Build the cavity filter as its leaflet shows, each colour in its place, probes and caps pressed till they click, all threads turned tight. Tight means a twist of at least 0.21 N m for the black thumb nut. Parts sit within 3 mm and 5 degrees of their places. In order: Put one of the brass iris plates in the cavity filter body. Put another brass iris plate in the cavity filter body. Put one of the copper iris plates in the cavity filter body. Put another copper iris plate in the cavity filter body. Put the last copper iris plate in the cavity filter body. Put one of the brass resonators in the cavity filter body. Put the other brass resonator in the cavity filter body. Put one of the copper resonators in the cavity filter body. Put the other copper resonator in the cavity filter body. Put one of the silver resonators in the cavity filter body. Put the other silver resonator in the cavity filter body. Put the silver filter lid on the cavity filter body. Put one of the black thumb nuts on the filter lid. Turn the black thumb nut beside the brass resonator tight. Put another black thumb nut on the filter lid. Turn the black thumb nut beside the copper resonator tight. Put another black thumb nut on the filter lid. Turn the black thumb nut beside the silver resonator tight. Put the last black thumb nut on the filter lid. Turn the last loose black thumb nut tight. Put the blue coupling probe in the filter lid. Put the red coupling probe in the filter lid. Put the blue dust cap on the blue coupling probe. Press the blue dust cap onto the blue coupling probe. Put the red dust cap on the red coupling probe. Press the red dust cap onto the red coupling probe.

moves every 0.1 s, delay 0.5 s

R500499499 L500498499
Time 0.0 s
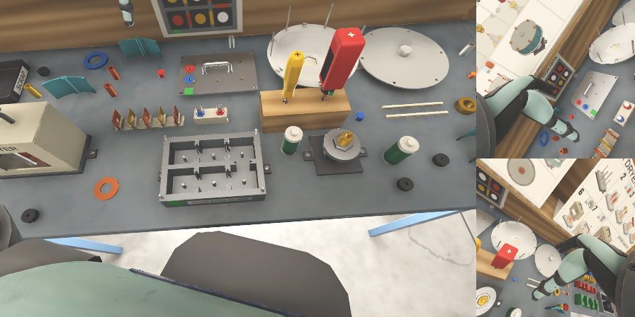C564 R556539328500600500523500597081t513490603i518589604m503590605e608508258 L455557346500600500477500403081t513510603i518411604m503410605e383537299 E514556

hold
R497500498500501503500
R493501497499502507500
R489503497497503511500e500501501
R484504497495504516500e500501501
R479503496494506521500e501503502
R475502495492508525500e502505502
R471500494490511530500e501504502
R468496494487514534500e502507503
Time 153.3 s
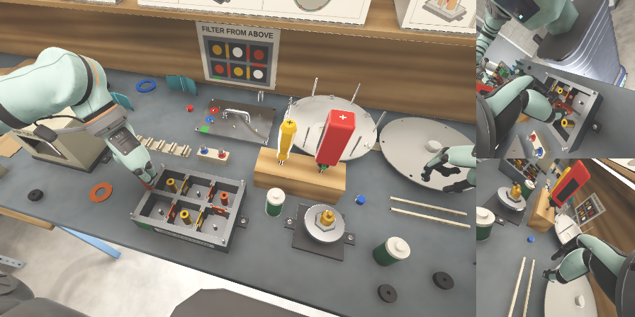C553 R584602307500600500428500569013t512522605i513557606m506536562e627553224 L446600309494600504422493563005t513473605i513449606m505463553e372559285 E517546

L500506499
L499501499501500500500
hold
L500498499
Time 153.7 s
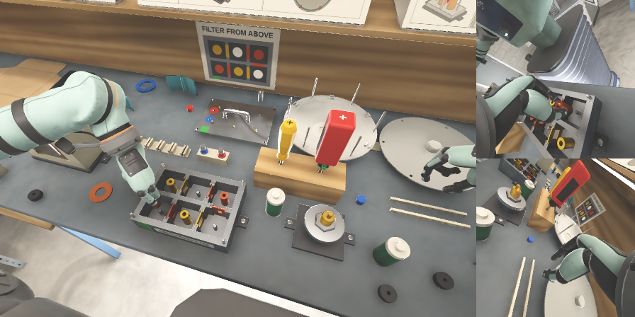C553 R584602307500600500428500569013t512522605i513557606m506536562e627552224 L448608304499600500436500577005t513473605i513449606m505463553e374567287 E517546

hold
hold
hold
hold
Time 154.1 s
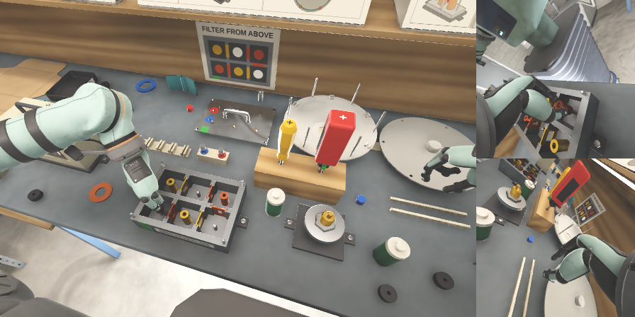C553 R584602307500600500428500569013t512522605i513557606m506536562e627552224 L448612304499600499437500578005t513473605i513449606m505463553e374569286 E517546

L499499499499500500500
L498501500497500499500
L498503501497500499500
L499504500
L500503499
L500503499
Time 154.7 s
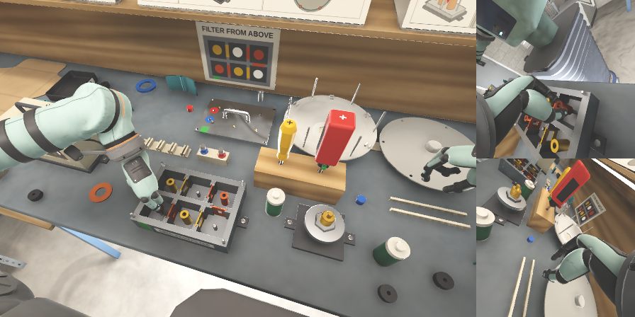C553 R584602307500600500428500569013t512522605i513557606m506536562e627552224 L448612304499600500437500578005t513473605i513449606m505463553e374569286 E517546

L500503499
L499503499
L499504499
L500504499
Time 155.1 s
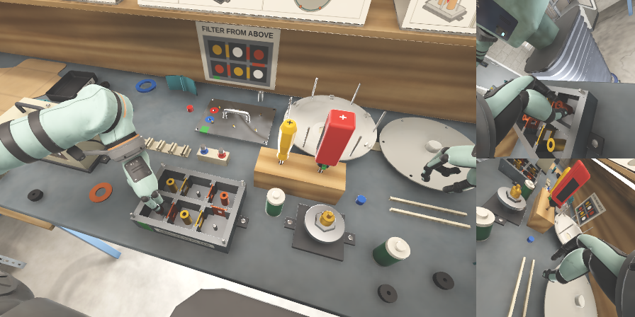C553 R584602307500600500428500569013t512522605i513557606m506536562e627552224 L448613304500600496437503578005t513473605i513449606m505463553e375570286 E517546

L500503499
L500503499
L500502499
hold
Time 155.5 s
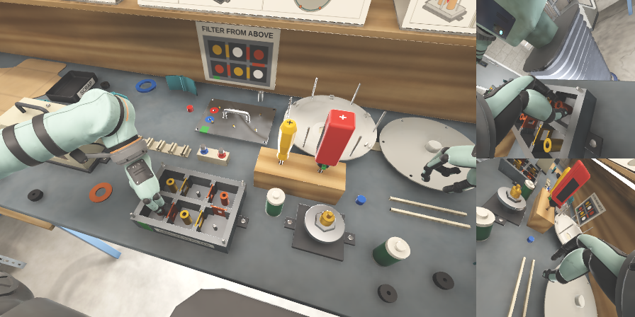C553 R584602307500600500428500569013t512522605i513557606m506536562e627552224 L447615304500600496437503578005t513473605i513449606m505463553e375572286 E517546

hold
Lt500495498i501506498
Lt500499500i500501500
Lt500501500i500499500
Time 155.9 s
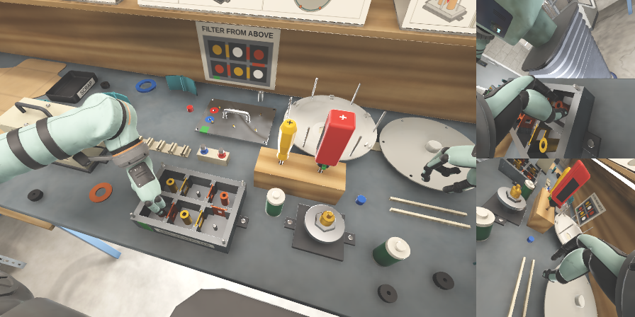C553 R584602307500600500428500569013t512522605i513557606m506536562e627552224 L448618304500600496437503578005t513473605i513449606m505463553e375573286 E517546

Lt500501500i500498500
Lt500502500i500498500
Lt500503500i499497500
Lt500505500i500495500m500500503
Lt500503500i500496500m500500504
Lt500501500
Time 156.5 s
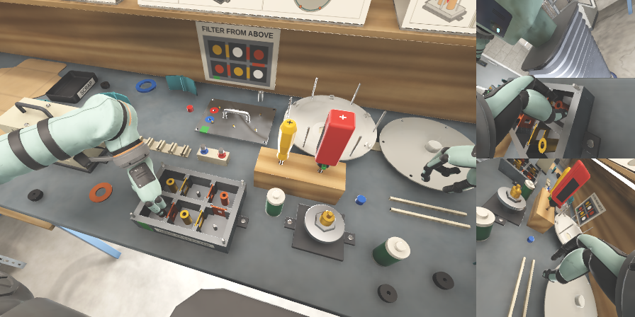C553 R584602307500600500428500569013t512522605i513557606m506536562e627553224 L448618304500600496437503578007t513475605i513448606m505463553e375573286 E517546

Li500500499m500501506
hold
hold
L500493499m500500502
L500485499
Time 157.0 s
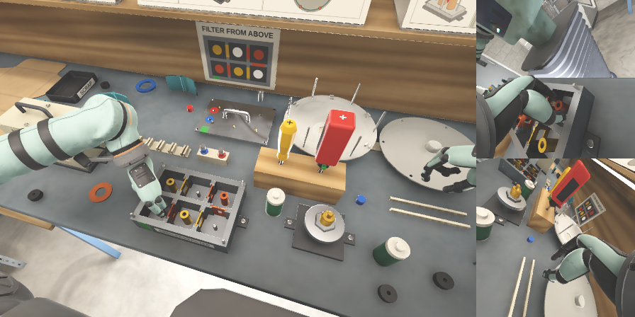C553 R584602307500600500428500569013t512522605i513557606m506536562e627552224 L448618304500600496437503578014t513479605i513443606m505463555e375573285 E517546

L500482499m500500501
L500485499
L499490499
L499495499
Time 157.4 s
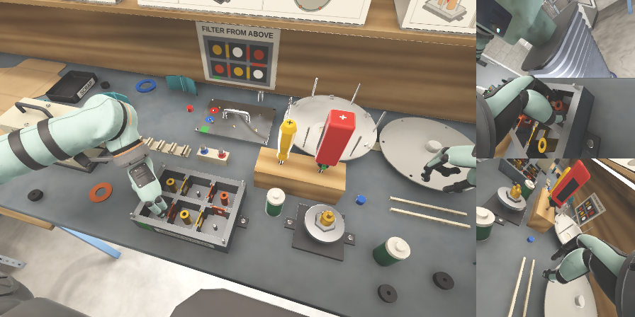C553 R584602307500600500428500569013t512522605i513557606m506536562e627552224 L448618304500600496437503578013t513479605i513443605m505464561e375573286 E517546

hold
hold
hold
hold
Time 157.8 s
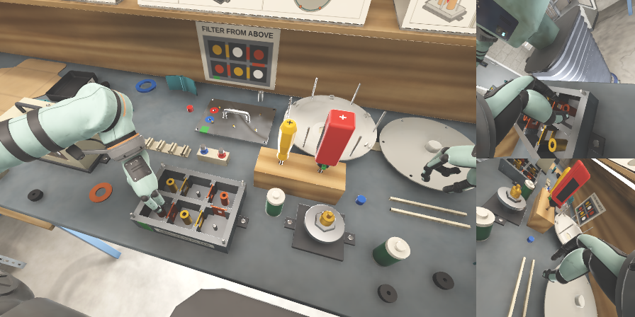C553 R584602307500600500428500569013t512522605i513557606m506536562e627553224 L448612304500600497437503578013t513479605i513443605m505464562e375569287 E517546

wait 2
L506494509502494502500t500503500i500497501
L513490518504487503500
L517489523503484503500t500503500i500497500
L518488525502483502500
L518487527501483500500
L517488528500482498500e513507513
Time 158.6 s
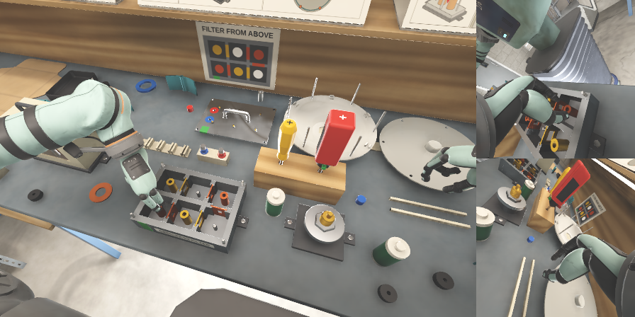C553 R584602307500600500428500569013t512522605i513557606m506536562e627552224 L447611304500600496437503578013t513479605i513443605m505464562e375568287 E517546

L517489529500482497500
L517490529500483496500
L516492528499483495500
L515492528499483494500
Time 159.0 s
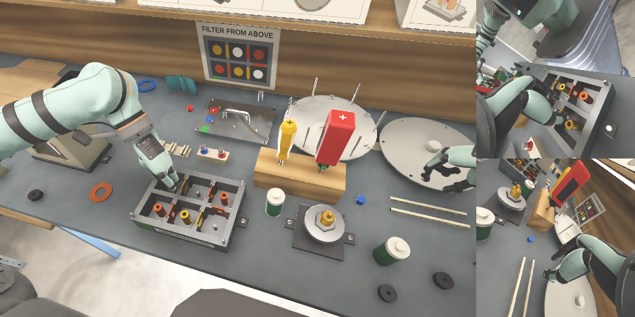C553 R584602307500600500428500569013t512522605i513557606m506536562e627553224 L454607314496600500422497562017t513482605i513440605m505464562e379568293 E517546

L515493528499484493500
L515494527500484493500
L515495526500483492500
L515497526500483491500
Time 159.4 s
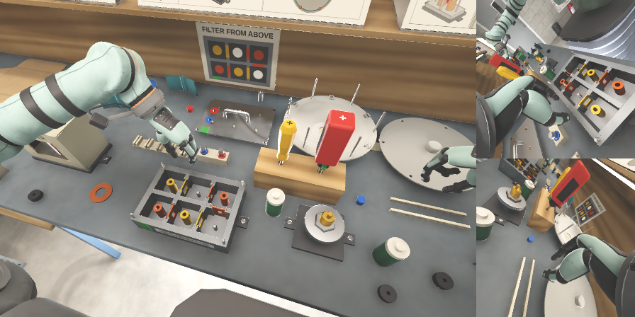C553 R585602307500600500428500569013t512522605i513557606m506536562e627553224 L462602328500600498408500539018t513482605i513439605m505464562e384570298 E517546

L514498526501484492500
L514498525502484492500
L514499524502484492500
L514501524502484492500
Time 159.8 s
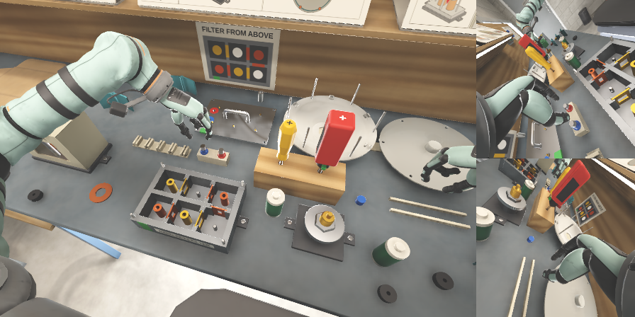C553 R584602307500600500428500569013t512522605i513557606m506536562e627553224 L470600340510599497402510514018t513482605i513439605m505464562e389573302 E517546

L514502524503483492500
L515503523503483493500
L515504523503483494500
L515505523504483495500e517516503
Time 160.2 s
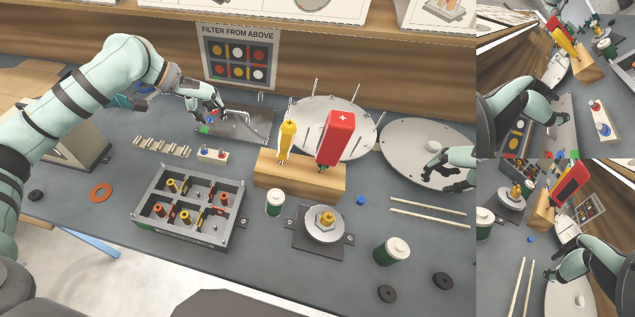C553 R584602307500600500428500569013t512522605i513557606m506536562e627553224 L477599353522598501403522490018t513482605i513439605m505464562e393578304 E517546

L516506523504482496500
L516507523503482498500
L516508523502482499500
L516510523500482500500
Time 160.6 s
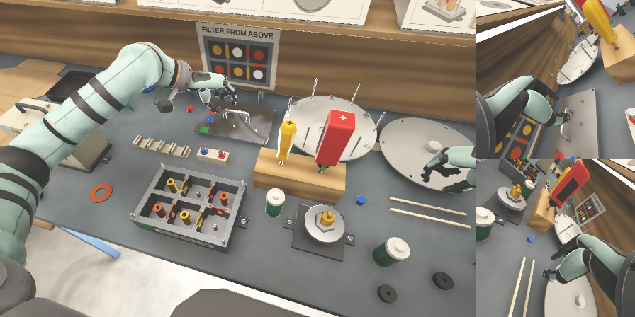C553 R584602307500600500428500569013t512522605i513557606m506536562e627553224 L484600364532594510412533467018t513482605i513439605m505464562e398583305 E517546

L516510522499482502500
L516510521498482504500
L515510521496483505500
L514510520494484505500
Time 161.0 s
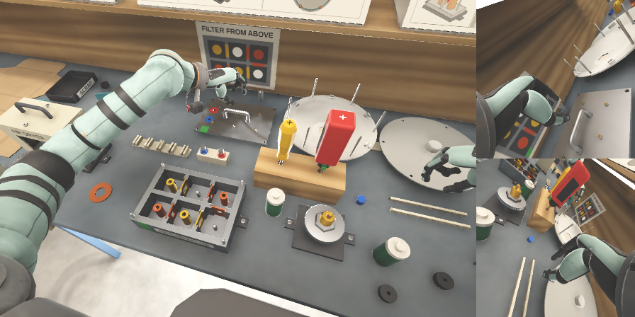C553 R584602307500600500428500569013t512522605i513557606m506536562e627552224 L491603375533592522425539447018t513482605i513439605m505464562e406588307 E517546

L513509519492485505500
L511508518491485506500
L510508517490486506500
L510508515489488506500
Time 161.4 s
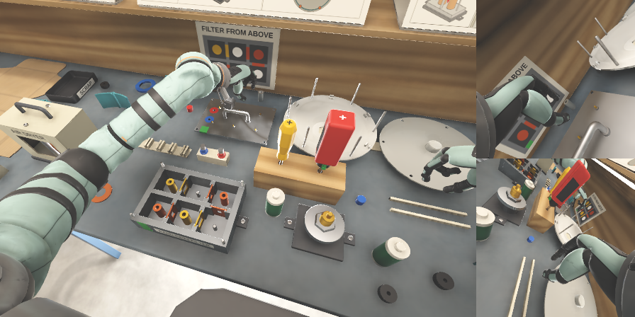C553 R584602307500600500428500569013t512522605i513557606m506536562e627552224 L499607386524593528441536428018t513482605i513439605m505464562e420592310 E517546

L507506512490490505500
L504504509492493503500
L501501504496496502500
hold
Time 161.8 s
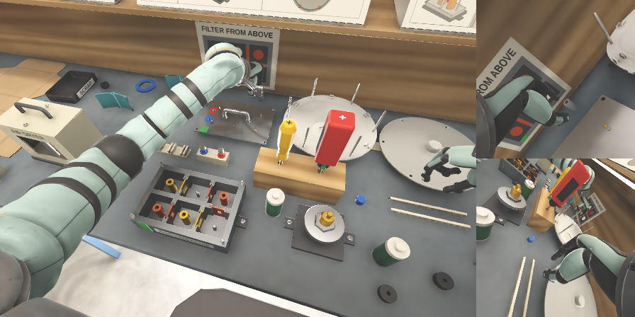C553 R584602307500600500428500569013t512522605i513557606m506536562e627552223 L504612395511597520458522412018t513482605i513439605m505464562e437588315 E517546

hold
L498499498
hold
hold
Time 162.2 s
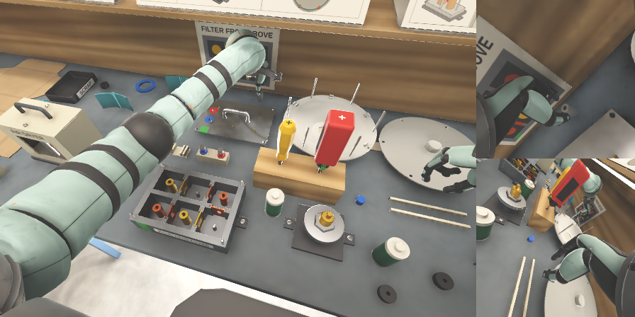C553 R584602306500600500428500569013t512522605i513557606m506536562e627552223 L508615400502600505470506405018t513482605i513439605m505464562e452578318 E517546

hold
L498498498
hold
hold
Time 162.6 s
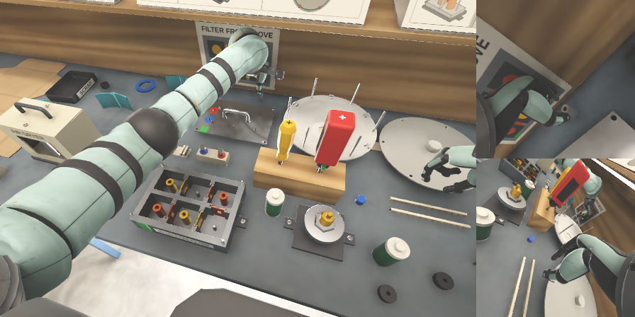C553 R584602306500600500428500569013t512522605i513557606m506536562e627552223 L508616401501600505472505404018t513482605i513439605m505464562e454577318 E517546

hold
hold
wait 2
L499504498498500500500
L498510498497500500500
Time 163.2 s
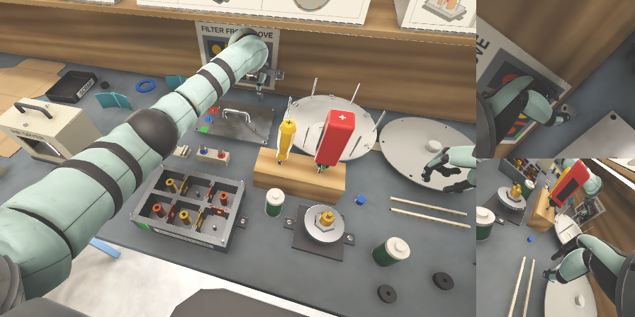C553 R584602306500600500428500569013t512522605i513557606m506536562e627552223 L508616401501600505472505404018t513482605i513439605m505464562e453577318 E517546

L498510498497500500500
L498507498
L498503499499500500500
hold
L499498498
Lt500496500i500502500
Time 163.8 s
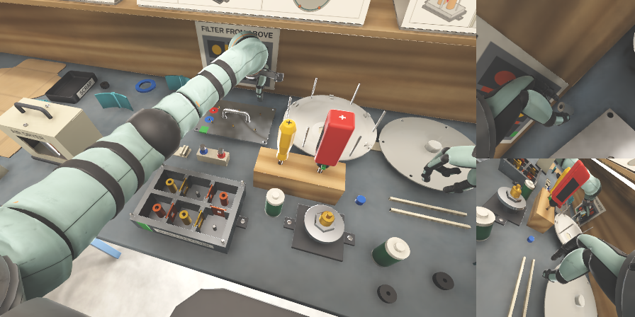C553 R584602307500600500428500569013t512522605i513557606m506536562e627552223 L508619400501600502471502404018t513482605i513439605m505464562e455577318 E517546

Lt500493500i500504500
Li500504500
Lt500494500i500505500
Lt500495500i500505500
Lt500495500i500505500
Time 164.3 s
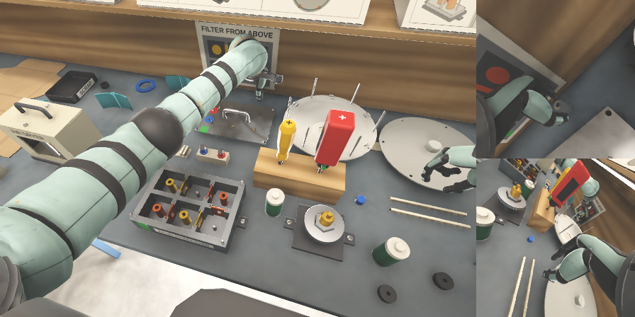C553 R584602306500600500428500569013t512522605i513557606m506536562e627552223 L508621400501600500472500404018t513482605i513439605m505464562e456577318 E517546

Lt500495500i500505500
Lt500498499i500502499
Lt500494498i501506498m500500499
Lt500493497i501507498m500500497
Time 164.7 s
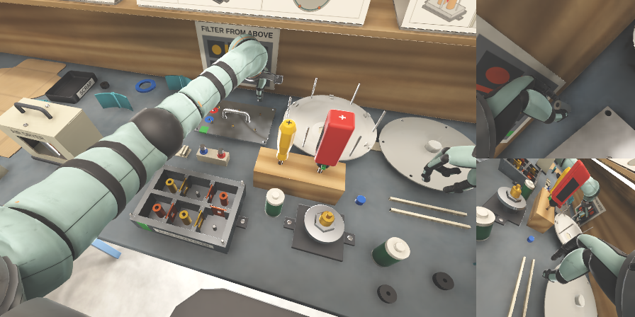C553 R584602306500600500428500569013t512522605i513557606m506536562e627552223 L508621400501600500472500404008t513475605i513444605m505464562e456577318 E517546

Lt501492497
Lt501493498m500500497
Li501507498m500500497
hold
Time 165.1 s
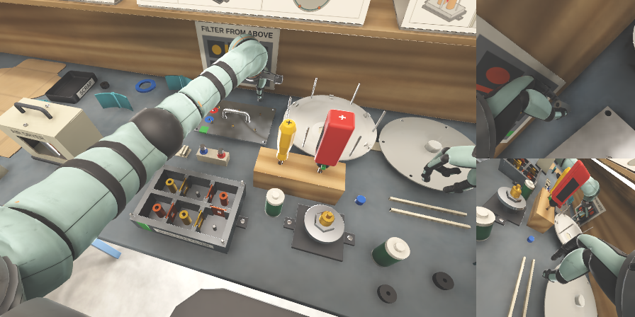C553 R584602307500600500428500569013t512522605i513557606m506536562e627552223 L508621400501600500472500404005t513473605i513446605m505464562e456577318 E517546

hold
L498492497503502499500t501490497i501510497m500500497
L497486496507505498500t501489497
L494485494510509496500i502511497
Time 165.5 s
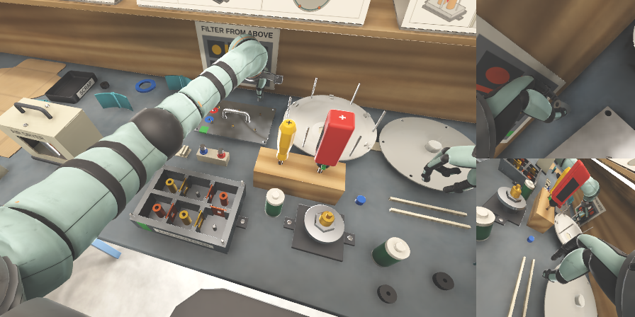C553 R584602306500600500428500569013t512522605i513557606m506536562e627552223 L508621400501600500472500404004t513472604i513446605m506464559e456577318 E517546

L493487491511511495500m500499498
L491488489511512494500
L490487487511513494500
L488487485509515495500m500499499
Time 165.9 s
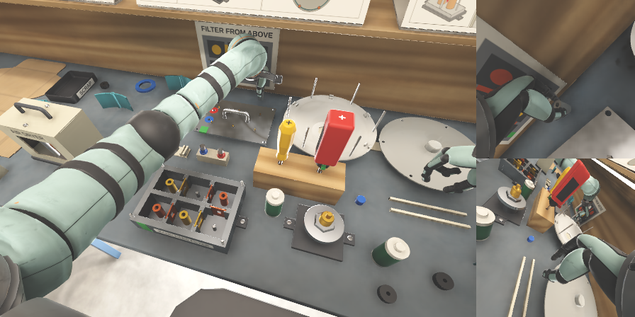C553 R584602306500600500428500569013t512522605i513557606m506536562e627552223 L507619400502600504469504405004t513472604i513447605m506464556e454578318 E517546

L486486483507516495500
L483485480506516495500
L482485477504516496500
L481485474502517497500
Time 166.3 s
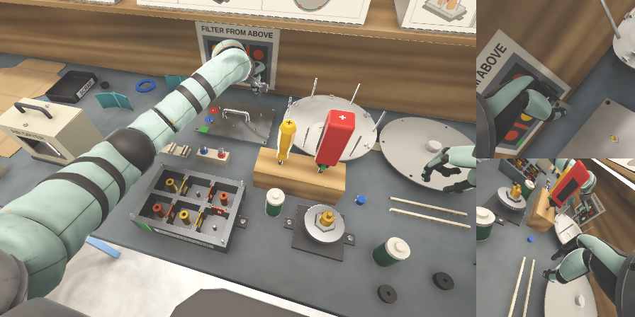C553 R584602306500600500428500569013t512522605i513557606m506536562e627552223 L505613397511597519455522414004t513472604i513447605m506463553e440586316 E517546

L480484472500518498500
L480485471499519500500
L481485469498518502500
L483485468497518503500
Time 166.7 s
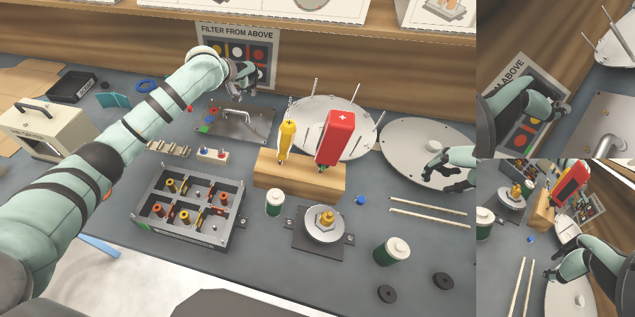C553 R584602307500600500428500569013t512522605i513557606m506536562e627552223 L499607389523594526438535430005t513472604i513447605m506462553e425591312 E517546

L484487468496518505500
L486488468496517506500
L487488467496517507500
L488489467497517508500
